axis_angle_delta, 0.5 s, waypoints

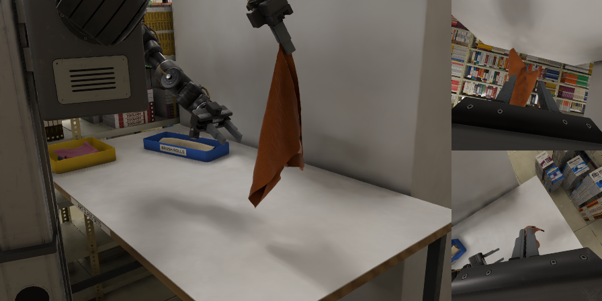R 474 -19 440, 49 2 -87, 2 -100 -1, 2. L 395 173 195, 28 -86 -42, 95 31 0, 44. Base. Camera 22 -938 514, 29 91 -29, 95 -32 -4

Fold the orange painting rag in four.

right position: 0.2 0.3 -0.1; rotation: 0.12 -0.36 0.92 17.5; gripper: 0.0
left position: 0.0 0.0 0.0
base: 0.0 0.0 0.0
